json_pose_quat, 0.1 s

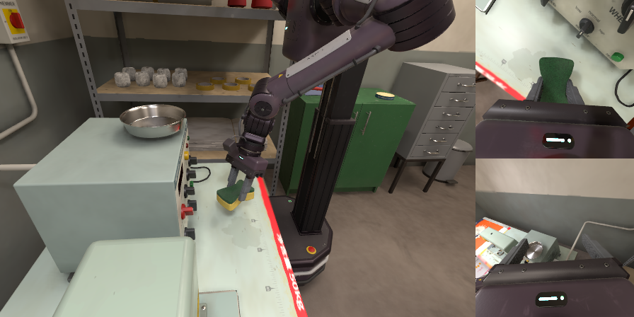R 488 72 633, 75 53 -40, 54 -84 -11, 110. L 355 412 78, 26 17 -95, 57 -82 0, 43. Camera 427 937 503, -12 -85 -51, -99 11 5
{"right": {"position": [0.488, 0.072, 0.633], "rotation": [0.197, -0.809, -0.207, -0.514], "gripper": 0.110}, "left": {"position": [0.355, 0.412, 0.078], "rotation": [0.044, -0.943, -0.293, -0.150], "gripper": 0.043}}

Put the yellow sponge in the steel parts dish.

{"right": {"position": [0.488, 0.072, 0.632]}, "left": {"gripper": 0.041}}
